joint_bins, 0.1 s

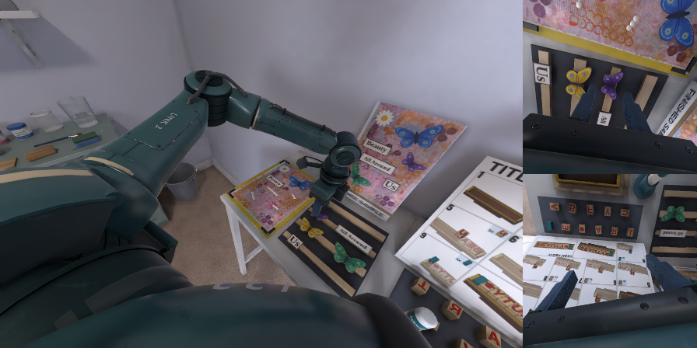R joints 117 62 -95 110 -71 104 -131, 398 -286 269, 0 0 -100, 0 100 0, 110. L joints 97 20 -111 93 96 -72 -35, 462 58 59, 1 0 -100, 97 -26 0, 42. Torso joints 352. Base. Camera 100 44 485, 62 39 -68, 53 -85 0

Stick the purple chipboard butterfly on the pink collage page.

128 128 128 128 128 128 128 255 126 128 128 127 127 129 128 98 128 128 128 128
